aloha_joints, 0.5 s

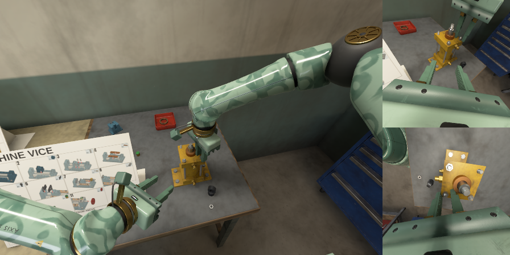R joints 109 25 -125 101 118 -70 158, 452 -127 165, 0 0 -100, 93 36 1, 21. L joints 86 33 -128 135 3 -71 -59, 368 16 173, 62 -62 -48, -71 -71 0, 48. Torso joints 399. Base. Head -13 44. Camera 127 -18 620, 71 -16 -69, -22 -98 0
[1.505, 0.577, -2.235, 2.361, 0.060, -1.233, -1.038, 0.44, 1.897, 0.438, -2.183, 1.762, 2.054, -1.217, 2.751, 0.19, 0.399, 0.000, 0.000, 0.000, -0.221, 0.760]

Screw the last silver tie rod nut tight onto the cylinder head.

[1.505, 0.576, -2.235, 2.360, 0.061, -1.233, -1.038, 0.44, 1.918, 0.483, -2.128, 1.835, 2.068, -1.299, 2.484, 0.19, 0.399, 0.000, 0.000, 0.000, -0.221, 0.760]
